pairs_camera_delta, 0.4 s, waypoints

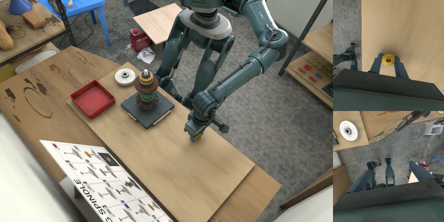R -213 -476 1038, -3 56 83, -75 -56 35, 110. L 114 92 933, -2 56 83, -73 56 -39, 33. Base. Camera 857, 3 -56 -83

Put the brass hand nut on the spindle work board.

R: position x=+0 y=+0 z=+0 | L: position x=+0 y=+7 z=+10 rotation rx=-0.2 ry=+3.3 rz=+4.8 grip=-4 | base forward=+0 left=+0 turn_left=+0.0
